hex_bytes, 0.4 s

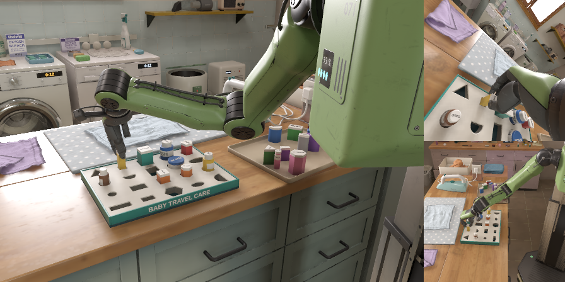R -226 396 856, 16 98 8, -40 -1 92, 12, tips 14 34 124, 24 60 126, 6 61 125, -10 43 56. Base. Camera 467, 1 39 92, 100 -2 0

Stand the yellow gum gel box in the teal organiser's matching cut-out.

80D80786B8028067DFFFF800800800800800800800800800800800800800800800
